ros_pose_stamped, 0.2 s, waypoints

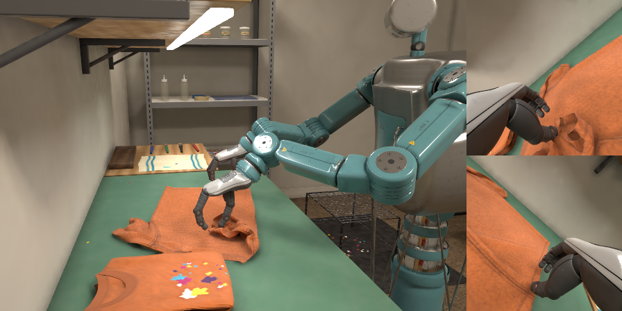R 650 -89 28, 20 0 -98, 98 1 20, 30, tips 15 24 125, 21 70 125, 4 70 125. L 666 260 38, 18 7 -98, -91 -36 -19, 31, tips 15 -24 125, 21 -70 125, 4 -69 125. Base. Camera 628 1109 414, -1 -97 -24, -100 1 0
right_pose: {position: {x: 0.6501, y: -0.0893, z: 0.0280}, orientation: {x: 0.700, y: 0.707, z: 0.072, w: 0.073}}
right_gripper: {position: 0.0303}
right_thumb: {thumb_x: 0.0150, thumb_y: 0.0244, thumb_z: 0.1246}
right_index: {index_x: 0.0211, index_y: 0.0697, index_z: 0.1253}
right_middle: {middle_x: 0.0040, middle_y: 0.0697, middle_z: 0.1250}
left_pose: {position: {x: 0.6657, y: 0.2600, z: 0.0379}, orientation: {x: -0.822, y: 0.561, z: -0.054, w: 0.078}}
left_gripper: {position: 0.0306}
left_thumb: {thumb_x: 0.0149, thumb_y: -0.0239, thumb_z: 0.1245}
left_index: {index_x: 0.0214, index_y: -0.0696, index_z: 0.1252}
left_middle: {middle_x: 0.0038, middle_y: -0.0694, middle_z: 0.1254}
base: {forward: 0.0000, left: 0.0000, turn_left: 0.000}

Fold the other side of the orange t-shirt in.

right_pose: {position: {x: 0.6580, y: -0.0894, z: 0.0280}, orientation: {x: 0.700, y: 0.707, z: 0.070, w: 0.070}}
right_gripper: {position: 0.0308}
right_thumb: {thumb_x: 0.0149, thumb_y: 0.0245, thumb_z: 0.1245}
right_index: {index_x: 0.0212, index_y: 0.0699, index_z: 0.1248}
right_middle: {middle_x: 0.0048, middle_y: 0.0703, middle_z: 0.1255}
left_pose: {position: {x: 0.6746, y: 0.2618, z: 0.0389}, orientation: {x: -0.815, y: 0.572, z: -0.051, w: 0.074}}
left_thumb: {thumb_x: 0.0149, thumb_y: -0.0240, thumb_z: 0.1245}
left_index: {index_x: 0.0215, index_y: -0.0695, index_z: 0.1251}
left_middle: {middle_x: 0.0039, middle_y: -0.0692, middle_z: 0.1248}
base: {forward: 0.0000, left: -0.0001, turn_left: 0.000}
